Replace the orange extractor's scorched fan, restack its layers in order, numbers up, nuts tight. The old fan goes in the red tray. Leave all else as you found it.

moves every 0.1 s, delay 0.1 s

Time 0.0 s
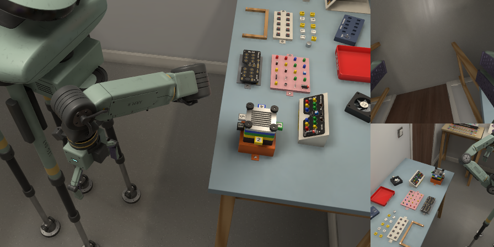C550 R447706381500600500545500589120e505683438

hold
B501501501
B504505502
B507511505
B511517507
B515522510
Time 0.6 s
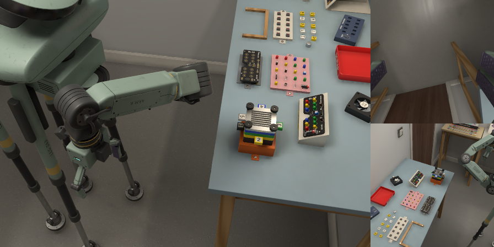C550 R451706383500600500544500590120e510683442

B519526512
B521530513
B524534515
B526537517
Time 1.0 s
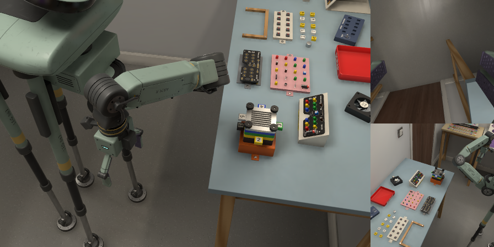C550 R467706393500600500541500591120e525683455

B528540518
B529542519
B530544520
B531545520
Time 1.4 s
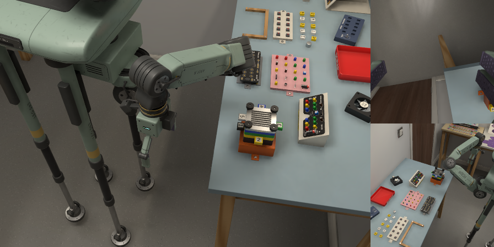C550 R490706408500600500536500593120e545683473

B531546520
B531545520
B530544520
B529542519
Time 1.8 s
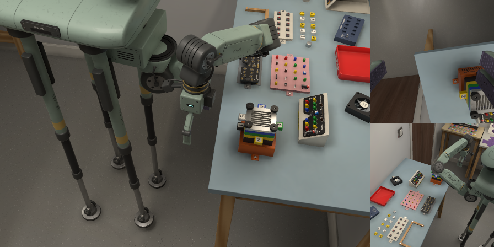C550 R514706426500600500530500595120e565683494

B527539517
B524535516
B522531514
B519527512
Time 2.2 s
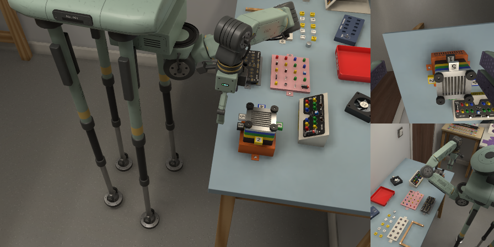C550 R534706442500600500525500597120e580683512

B516523510
B512518508
B509513506
B506507504
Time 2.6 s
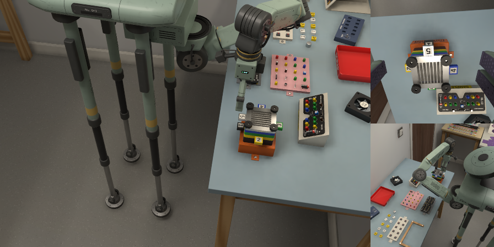C550 R544706452500600500523500597120e588683522

hold
hold
hold
hold
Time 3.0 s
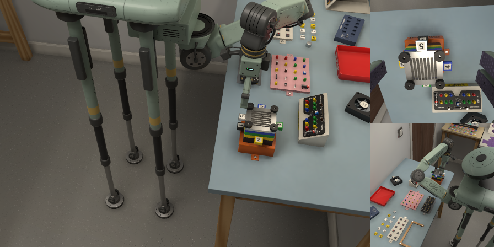C550 R546706453500600500522500598120e589683522

hold
R501494500500510500500
R502488501500522500500e502505491
R505487502500536500500e500501497
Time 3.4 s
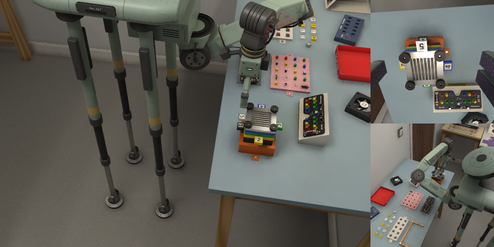C550 R546704453500600500531500595120e589684521

R507490503500546500500e497494506
R509493504500551500500e497493510
R509497503500551500500e499497509
R510501503500552499500e500500509
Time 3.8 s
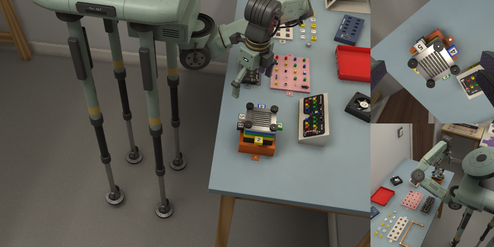C550 R549700454499600500583500556120e589683524

R509504503500550499500e502503508
R506506503500541500500e503505505
R503506502500529500500e503505503
R502504501500516500500e501503501
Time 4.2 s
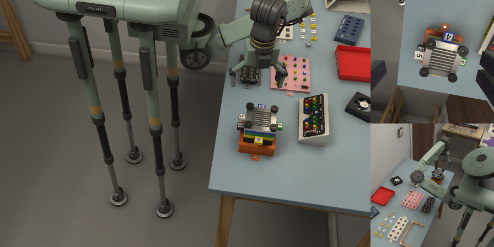C550 R552702456500600500600500495120e590685526

hold
R500500500
hold
hold
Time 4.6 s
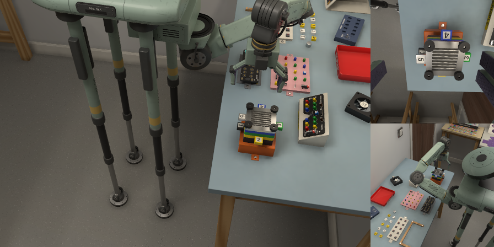C550 R552703456500600500599500486120e590685526

hold
R499505500500505500460
R498510500500510500460
R497513500500512500460
R498513500500511500460
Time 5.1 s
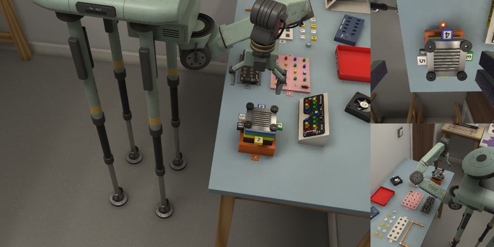C550 R552705456500600500597500477114e591688524

R498513501500509500460
R499514501500507500460
R499514500500505500460
R499514500500504500460e503507502
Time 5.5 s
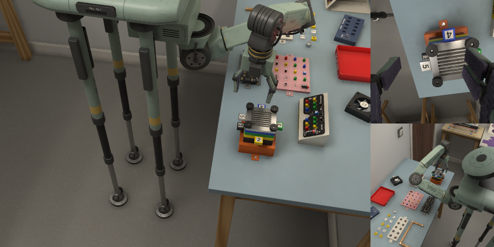C550 R551711456500600500594500465079e594694523

R499513500500502500460
R500513500
R500514500
R501514500
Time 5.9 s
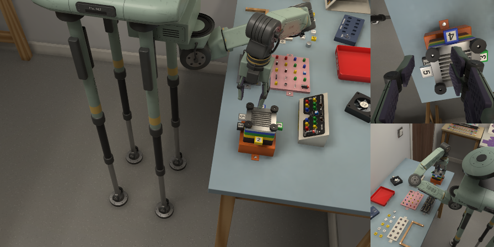C550 R551717456500600500593500462042e595696524

R500513500
R500512500
R500507500
hold
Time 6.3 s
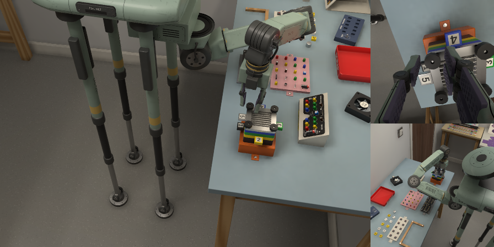C550 R551722456500600500593500462034e596699525

hold
R500500500500500500478
hold
hold
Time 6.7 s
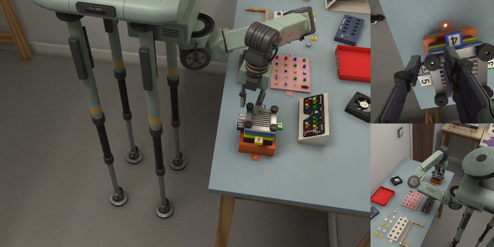C550 R551722456500600500593500462027e596699525

R500500500500496500500
R500500500500475500500
R500500500500452500500e488469521
R500500500500441500500
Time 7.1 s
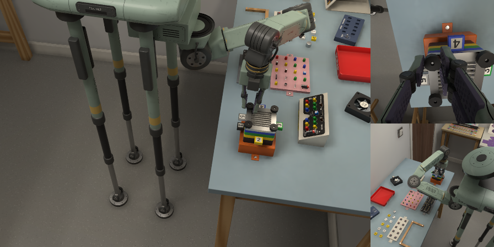C550 R551722456500600500600500496022e593693529

R500500500500438500500
R500500500500438500500e486476514
R500500500500439500500e493489506
R500500500500438500500e498497501
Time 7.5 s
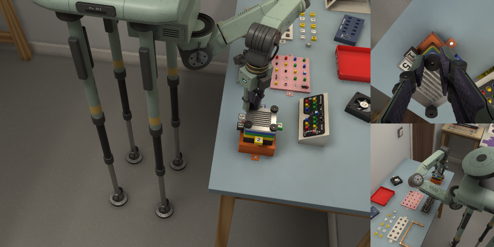C550 R551722456500600500566500575022e588683536

R500500500500437500500e499498500
R500500500500439500500e499498501
R500500500500439500500e501502499
R500500501500437500500e501502499
